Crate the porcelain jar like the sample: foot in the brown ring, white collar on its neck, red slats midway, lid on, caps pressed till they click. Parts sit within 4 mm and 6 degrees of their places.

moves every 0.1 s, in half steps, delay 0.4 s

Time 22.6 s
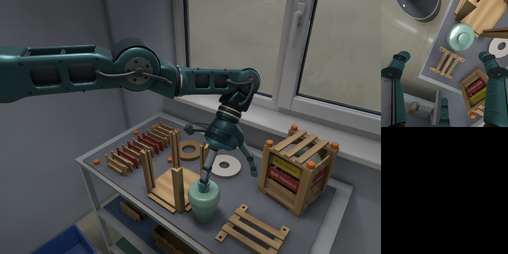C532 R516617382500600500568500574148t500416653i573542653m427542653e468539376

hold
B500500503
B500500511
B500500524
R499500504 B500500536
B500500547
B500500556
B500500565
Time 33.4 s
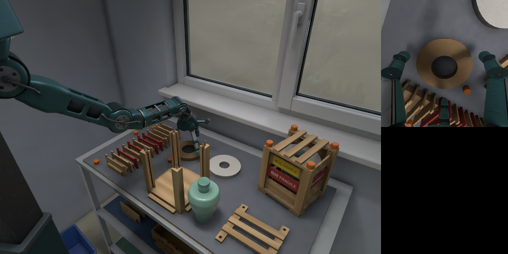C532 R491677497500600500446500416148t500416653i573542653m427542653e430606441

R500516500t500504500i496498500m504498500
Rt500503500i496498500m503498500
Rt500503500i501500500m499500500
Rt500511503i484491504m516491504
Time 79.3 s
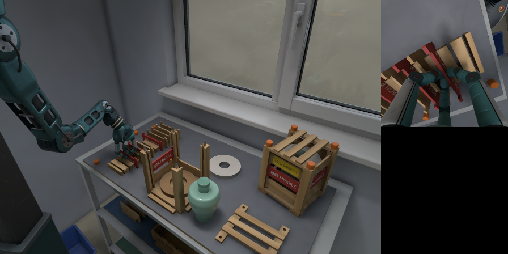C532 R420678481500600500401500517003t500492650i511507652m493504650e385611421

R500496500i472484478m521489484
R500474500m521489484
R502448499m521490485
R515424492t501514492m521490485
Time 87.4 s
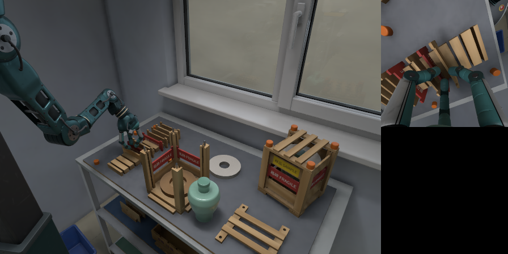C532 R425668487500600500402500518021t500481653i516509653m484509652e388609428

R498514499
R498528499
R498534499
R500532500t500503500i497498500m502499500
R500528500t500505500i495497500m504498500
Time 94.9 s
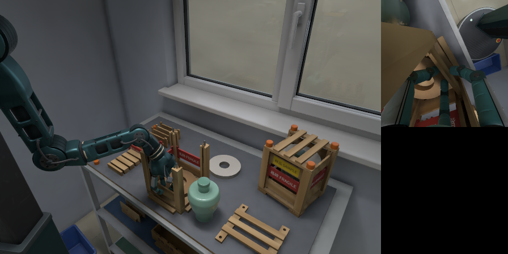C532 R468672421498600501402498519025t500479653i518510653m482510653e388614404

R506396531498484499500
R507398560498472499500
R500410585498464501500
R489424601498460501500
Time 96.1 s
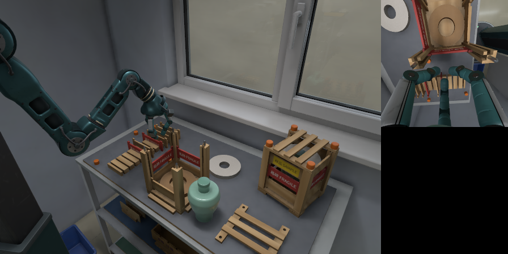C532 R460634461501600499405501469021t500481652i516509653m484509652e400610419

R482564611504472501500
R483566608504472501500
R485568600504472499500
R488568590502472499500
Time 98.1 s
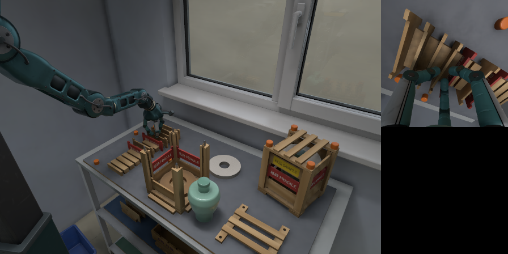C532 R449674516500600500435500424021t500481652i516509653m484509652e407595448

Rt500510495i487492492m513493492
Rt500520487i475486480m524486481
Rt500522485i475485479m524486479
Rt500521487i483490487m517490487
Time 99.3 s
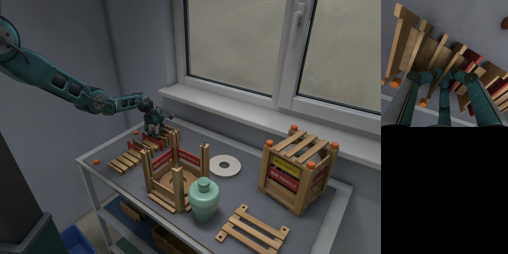C532 R450676516500600500435500424001t500487652i506503649m494503649e408594450

R561424447499532502500
R567434441500534500500m525485478
R570438437501536498500
R570444433501534498500
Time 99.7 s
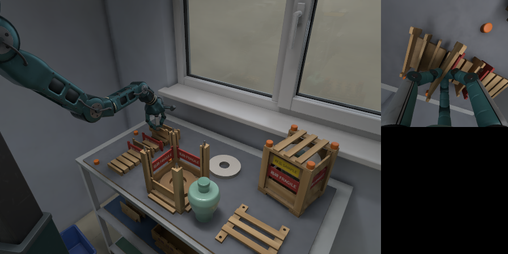C532 R454661512500600500428500430001t500487652i506503649m494503649e406597445

R568446430499534498500
R565448427499534498500
R564450425501534498500
R561452420501534498500
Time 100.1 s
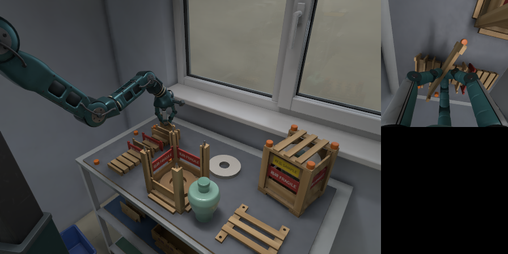C532 R468648500500600502413501450001t500487652i506503649m494503649e410599440

R554452416501536498500
R543454410501536498500
R534456404500538500500
R527458402499540502500
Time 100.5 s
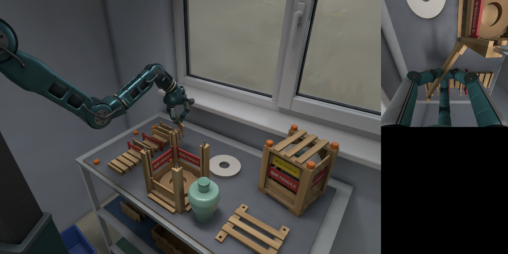C532 R481637485502600502404503472001t500487652i506503649m494503649e416598436

R521458400502542501500
R515462398502542501500
R512464395500542500500
R507468398500544500500
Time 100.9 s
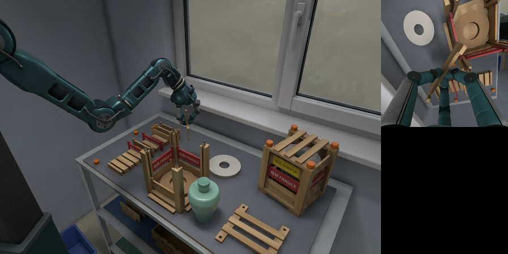C532 R490628466503600502400503499001t500487652i506503649m494503649e421598431

R502472401502544499500
R499482410502542501500
R497490424502540501500
R495500444502534501500
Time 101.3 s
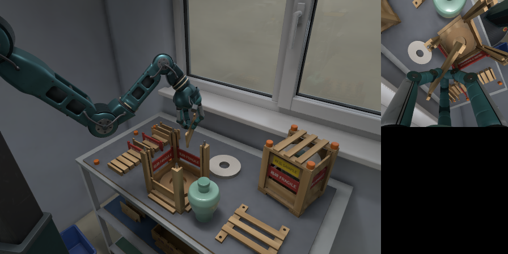C532 R493620444504600503404503529001t500487652i505503649m495503649e424598424

R495506461502526501500
R497506480500514500500
hold
R500500500
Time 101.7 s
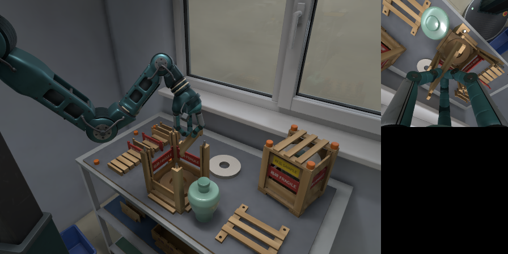C532 R493616427506600504417502556001t500487652i505503649m495503649e426599418

hold
R500500500
R498506499501502502500
R498514499
R498524499
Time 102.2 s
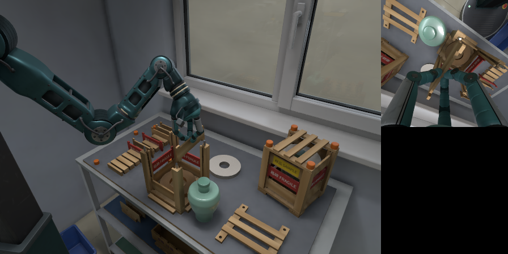C532 R493617423506600504423502564001t500487652i505503649m495503649e425600416

R498528501
R499526502
R501520502
R501518502494500505500
R500518500491500508500
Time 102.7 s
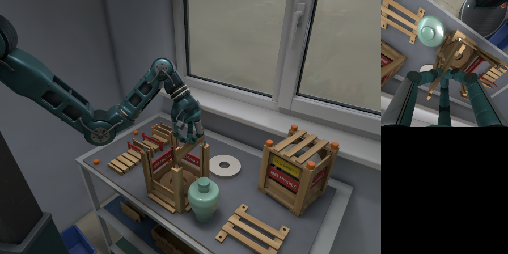C532 R493620423505600505423501564001t500487652i505503649m495503649e424600415

R501524502492500506500
R501536502
R501558502499500502500
R501576502
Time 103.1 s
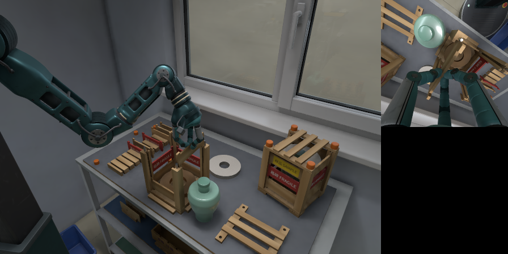C532 R493625423504600503423501564001t500487652i505503649m495503649e423601415

R500586500
R500588500
R500588500
R500590500
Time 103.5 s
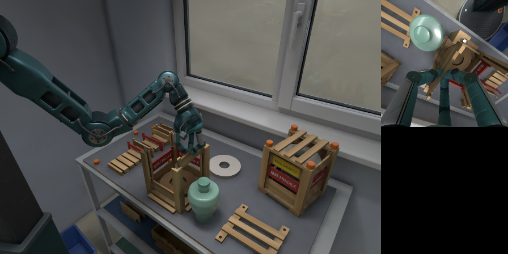C532 R493635424500600500423500564001t500487652i505503649m495503649e421602415

R498588499
R498584499
R498562499
R500536500t500520489i480489485m519489485
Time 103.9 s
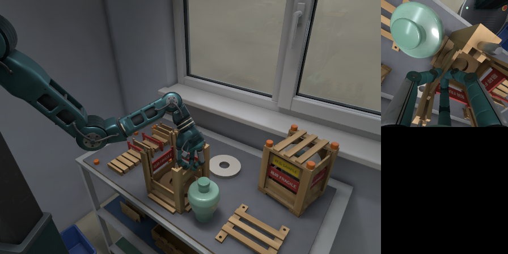C532 R493651424500600500423500564001t500487652i505503649m495503649e418604414

R500518500t500507497i493496496m507496496
R501510498t500499500i501500500m499500500
R499506498t500499500
Rt500499499i501501499m499501499
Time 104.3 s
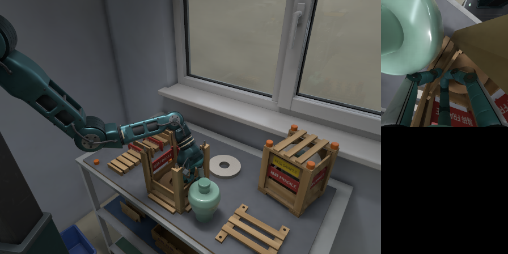C532 R493668424500600500423500564001t500487652i505503649m495503649e417604414

Rt500499499i501501499m499501499
Rt500496499i505503500m495503500
Rt500495500i508504502m493504502
Rt500494500i508505503m492504503
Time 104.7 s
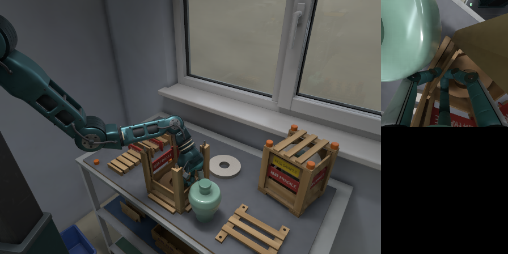C532 R493670424500600500423500564005t500484653i507504650m493504650e417604414

hold
Rt500497501m496502502
Ri502501501
hold
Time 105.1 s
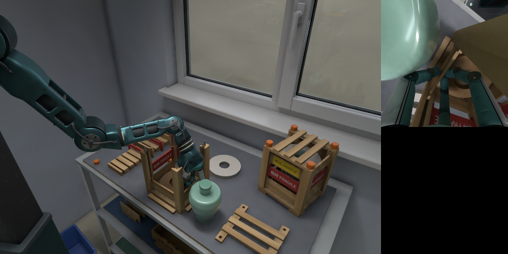C532 R493670424500600500423500564016t500480652i513507650m488507650e417604414

R500492500t500503500i500500501m501500500
R500466500t500504499i497498499m504498499
R499438502t500510496i489493494m511493494
R497412503500498500500t500514493i482489489m518490490
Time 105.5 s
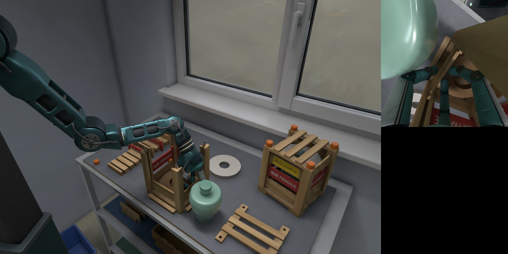C532 R493670424500600500423500564025t500476653i517510652m483510652e417604414

R483400514499496502500t500511495i486492492m513492492
R458404536499488504500t500495504i509505505m491505505
R433418558498482506500t500491505
R416438573498480506500
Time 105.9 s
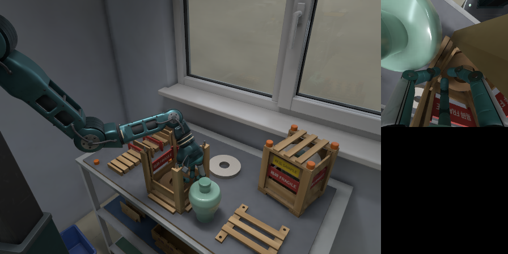C532 R493662424501600500423500564010t500484650i511506649m490506649e417605414

R407456581498480506500
R405476589500480506500
R408494594501482504500
R414512596499484504500
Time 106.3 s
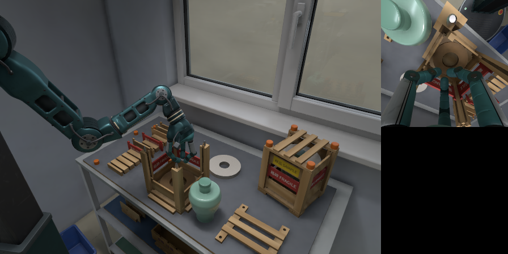C532 R483643432499600499418500557016t500483652i514508652m486508651e413606416

R417526599499484502500
R421538598499484502500
R424548596500484500500
R428554596501484498500
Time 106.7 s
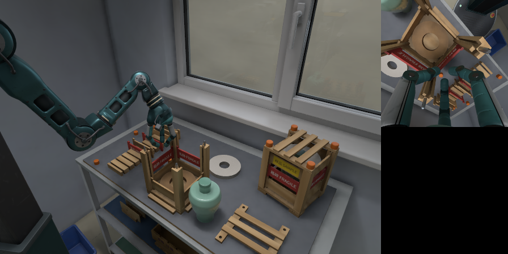C532 R462639452497600498410498544021t500481652i516509652m484509652e403608422

R431558592502484499500
R437562586504484499500
R444564577504484499500
R454560564504484499500
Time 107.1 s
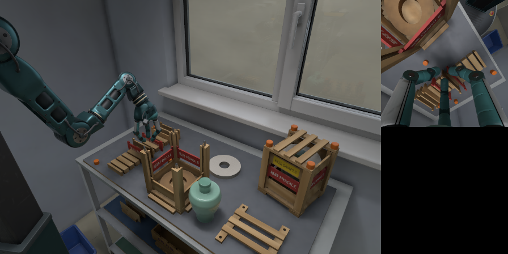C532 R448647470497600497406499535021t500481652i516509652m484509652e398609425

R465552548504488499500
R478542533504490499500
R486530521504494499500
R493516508502496499500
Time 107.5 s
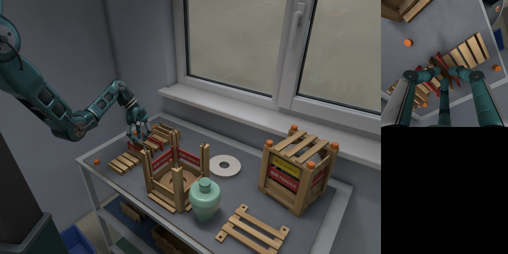C532 R435660487499600498403500524021t500481652i516509652m484509652e393607431

hold
hold
hold
R500514500
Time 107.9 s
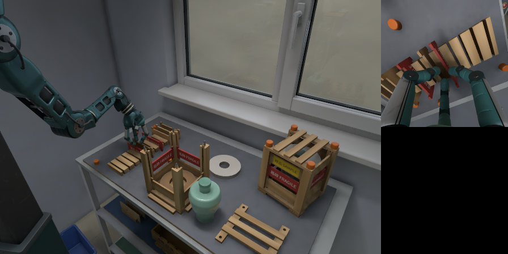C532 R431668493500600500402500518021t500481652i516509652m484509652e392606434

R500528500
R500534500
R500532500t500502500i498499500m502499500
R500528500t500505500i496498500m504498500
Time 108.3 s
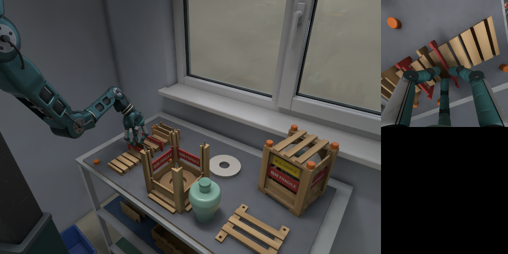C532 R430668493500600500401500517021t500481652i516509652m484509652e391607434

R500524500
R500514500t500505500i496497500m504497500
Rt500505500i496497500m504497500
Rt500505498i493496497m507496497
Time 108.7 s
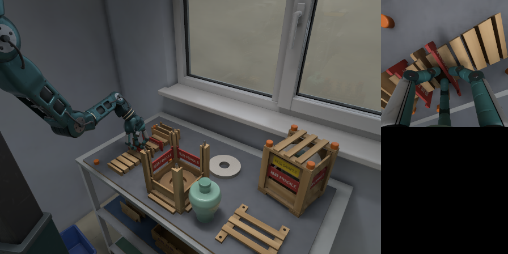C532 R430675493500600500401500517019t500482652i516509653m485509652e392606435

R500500500t500515491i479488485m520488486
Rt500523484i469482473m529483475
Rt500517489i472484477m523487482
Rt500514491i472484478m520489484
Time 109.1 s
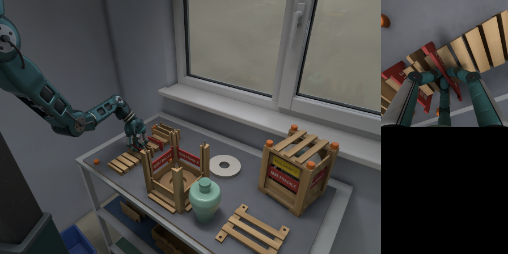C532 R430678493500600500401500517009t500488653i512507653m489506653e392606436

Rt500516490m522487481
R500496500t500516489i471483477m523487480
R500474500
R502446499
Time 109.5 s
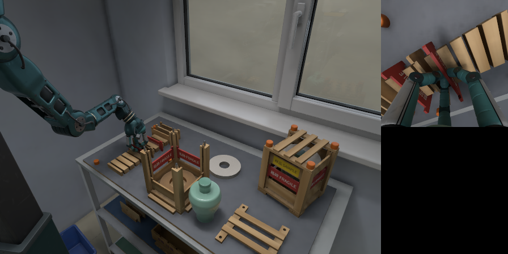C532 R430678493500600500402500517001t500493649i511507652m494504650e392606436

R511422484t500516489
R518412466t500517489i470483476m524486480
R528412448498500499500i470482475m524486479
R535416437
R539422430496502499500
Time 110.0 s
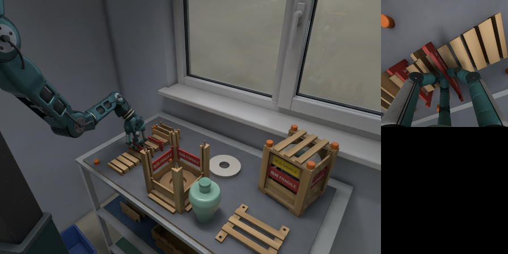C532 R431672493500600500402500517001t500494649i511507652m494503649e392606435

R542426427
R543430423
R544432421496500499500
R543434419
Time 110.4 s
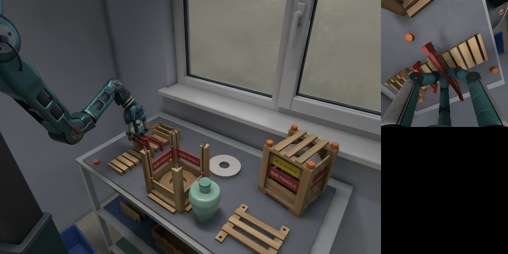C532 R436654484501600500402501517001t500494649i511507652m494503649e392609428

R544436419
R544440419496500499500
R545440417
R543442417
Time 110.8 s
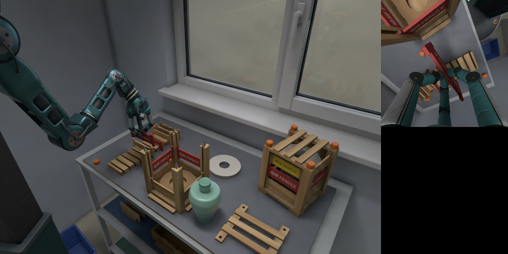C532 R445639469501600499402502518001t500494649i511507652m494503649e394610423

R544446415498502499500
R542452412497502497500
R540460414
R534476420
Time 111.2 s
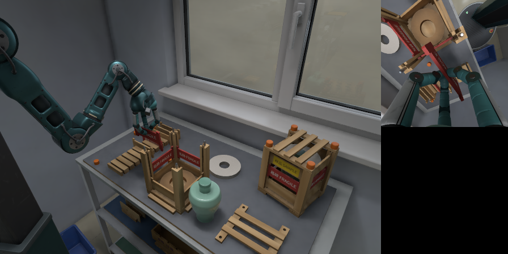C532 R454626452502600497402502518001t500494649i511507652m494503649e399610420

R527492431496500499500
R517506449496498499500
R508516465496498499500
R503514482
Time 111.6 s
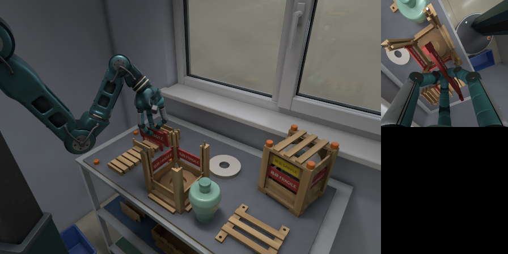C532 R463616434503600497402504519001t500494649i511507652m494503649e406609417

hold
hold
hold
R499512502
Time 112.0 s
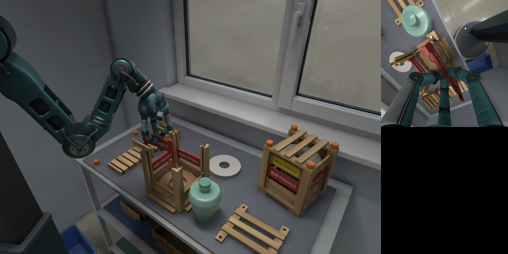C532 R467617422504600495402504518001t500494649i511507652m494503649e407609412

R499524502501502502500
R498532501
R498530499
R501524498
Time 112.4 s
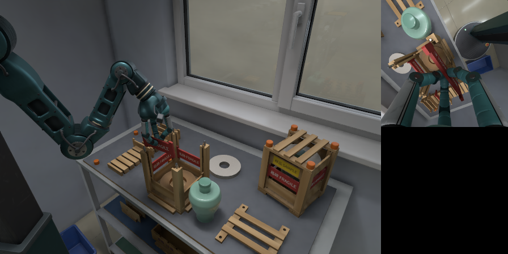C532 R467618421504600494402505518001t500494649i511507652m494503649e406609412

R502520499502500501500
R502518499505502506500
R500518500508502509500
R501524498508500507500
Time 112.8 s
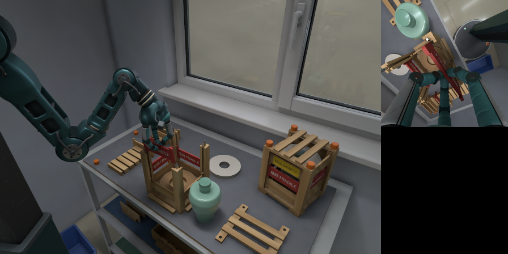C532 R467624422503600495402504519001t500494649i511507652m494503649e403610410

R502538499
R502564499504500499500
R502590501
R500604500
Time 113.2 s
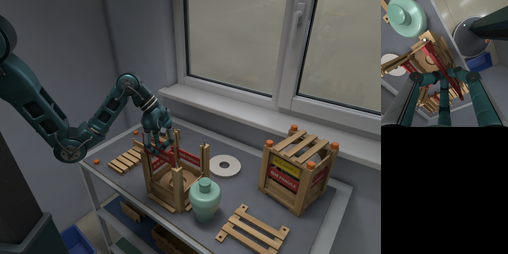C532 R467629421498600499402498519001t500494649i511507652m494503649e402611409

R500600500
R500572500
R500540500i470483476m523486480
R500520500t500510493i478487483m516491487
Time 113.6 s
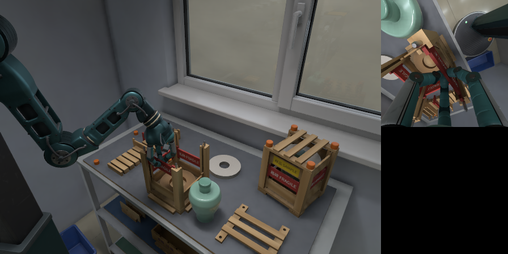C532 R468642421498600501402497519001t500494649i511507652m494503649e396612406

R500510500t500497500i493496495m501499498
Rt500487503i505503500m490506503
R500502500t500486504i506504501m488507504
Rt500487504i506504501m487508504
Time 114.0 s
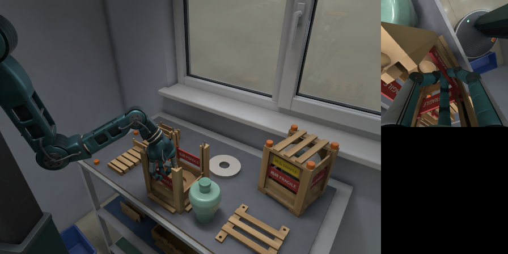C532 R468656421498600501402498519001t500494649i511507652m494503649e391613405

R500500500t500495502i504502501m493504502
Rt500500501i501501500m498501500
Rt500502499
R500496500t500503499i498499500m503498499
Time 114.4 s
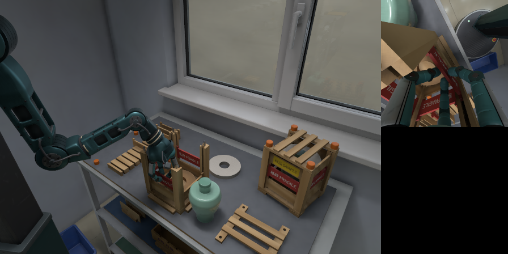C532 R468657421498600501402498519020t500481652i516509652m485508652e390613405

R500474500t500505498i496498498m505497498
R501448504500498500500t500501500i499499500m502499500
R504426528498486499500t500503499i496498499m504498499
R507420556498474501500t500506497i492495496m508496496
R499424581498464501500t500499501i501500501m499501501
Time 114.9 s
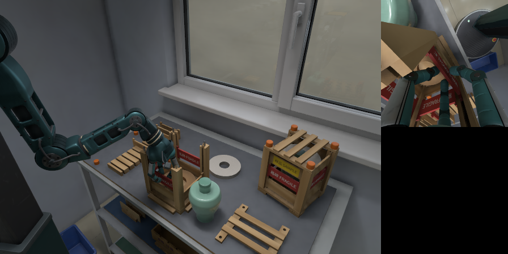C532 R468656421498600501402498519025t500480652i518510652m482511652e390613405

R488436599498460499500
R472458609499460498500
R461478612501462498500
R455502612502464501500
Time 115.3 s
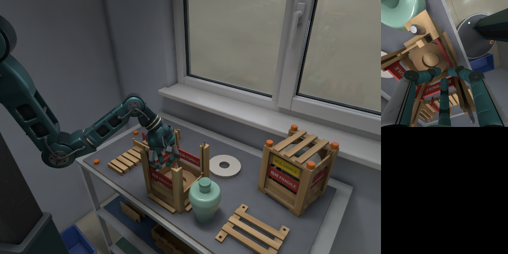C532 R468643427499600500401499510014t500484651i513508651m487508651e395612407

R455518610502466501500
R460534609502470501500
R464546608504470501500
R469554606504470501500
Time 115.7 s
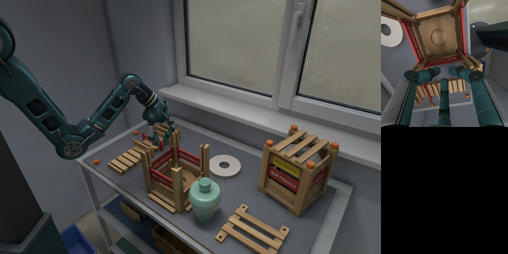C532 R463634448500600498402500482020t500481653i516509652m484509653e399611414

R472558604504470501500
R472562602502472501500
R475566601502472501500
R477566591502472501500
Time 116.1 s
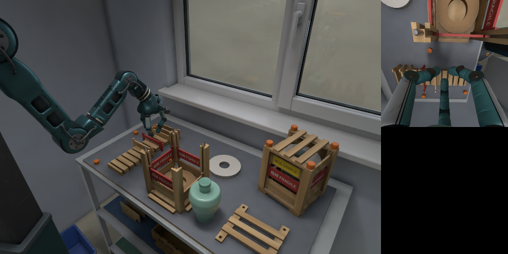C532 R454641474500600499410500457021t500481653i516509653m484509653e398610422

R480566582504472499500
R485560566504474499500
R487552552502478499500
R494542536502484499500
